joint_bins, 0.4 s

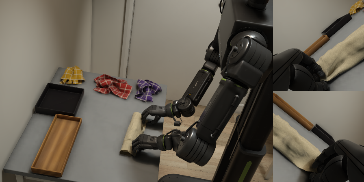R joints -2 18 -67 82 -65 -58 108, 340 -38 19, 41 4 -91, 91 -6 41, 8, tips 12 29 104, 18 50 105, 3 50 105, -11 50 102, -23 51 92. L joints 24 35 -103 88 -51 -65 127, 355 122 21, 41 -10 -91, -91 6 -41, 8, tips 13 -29 104, 18 -50 105, 4 -50 105, -11 -50 102, -23 -51 92. Torso joints 912. Base. Camera 336 1093 1111, 5 -78 -63, -98 -15 11

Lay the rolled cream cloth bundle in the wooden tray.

127 129 128 130 128 127 127 54 128 125 128 128 132 128 128 132 128 128 132 128 128 132 128 128 129 128 130 128 127 127 52 128 128 127 128 125 129 128 126 128 128 125 128 128 124 128 128 128 128 128
